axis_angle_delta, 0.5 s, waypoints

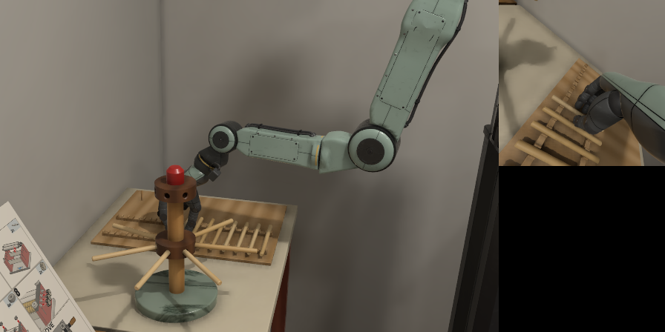R 618 -59 30, -8 0 -100, 100 1 -8, 14, tips 19 40 148, 31 73 150, 8 73 150, -13 49 79. Camera 246 1213 712, 15 -92 -36, -98 -17 3

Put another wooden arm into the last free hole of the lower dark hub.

position: -0.1 0.0 0.0; gripper: 0.6; thumb: 0.0 0.4 0.0; index: 0.0 -0.5 0.0; middle: 0.0 -0.4 0.0; ring: 0.0 0.0 0.0
